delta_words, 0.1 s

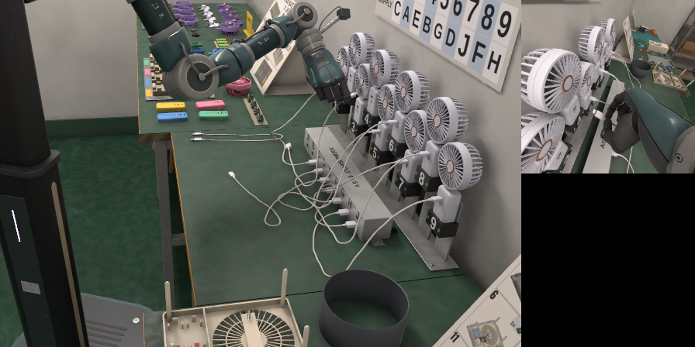R 222 480 1169, 45 89 7, 16 0 -99, 0, tips 18 38 106, 20 52 108, 7 45 63, -10 43 56, -22 42 51. Base. Camera 1470, 2 51 86, 100 -4 0

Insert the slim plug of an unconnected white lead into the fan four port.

R right 2 down 8 away 1 tipnear 1 tipleft 7t501511494i501489493m500500501r500500500l500500500 B500500500
